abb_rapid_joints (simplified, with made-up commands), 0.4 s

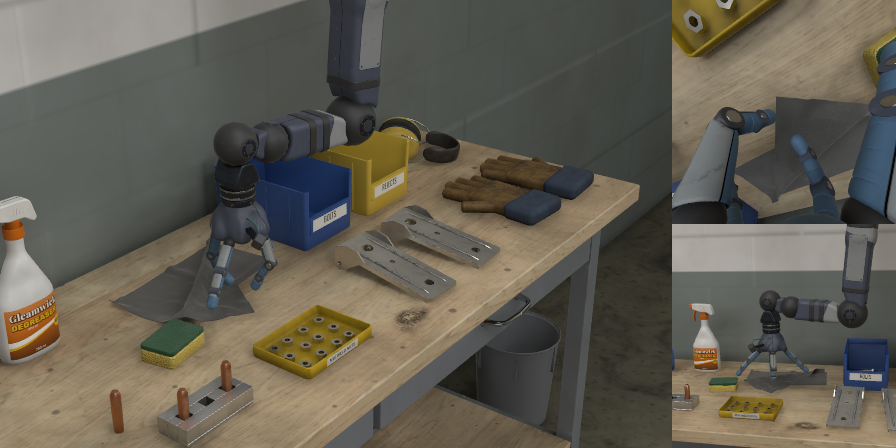R joints -80 -3 107 -2 -104 67, 48 278 957, 1 -1 -100, 96 26 1, 32, tips 0 -24 147, 114 0 129, 0 24 146, -113 0 131. Torso joints 591. Base. Camera -1066 1537 1848, 53 -73 -43, -81 -58 -1
MoveAbsJ [-80.2,-3.0,106.8,-2.0,-104.1,66.8], v10, fine, tool0;
g_MoveTo 31.6;
Set_thumb [0.0,-23.9,146.7];
Set_index [114.3,0.0,129.1];
Set_middle [-0.2,23.6,146.2];
Set_ring [-112.7,0.0,130.9];
Set_torso [591.1];
Set_base [0.0,0.0,0.0];

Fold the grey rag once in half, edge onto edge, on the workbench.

MoveAbsJ [-82.0,-2.6,105.8,0.8,-103.1,63.4], v30, fine, tool0;
Set_thumb [0.0,-24.0,146.7];
Set_index [113.9,0.0,129.6];
Set_middle [-0.2,23.7,146.2];
Set_ring [-115.6,0.0,128.0];
Set_base [0.1,0.1,0.0];
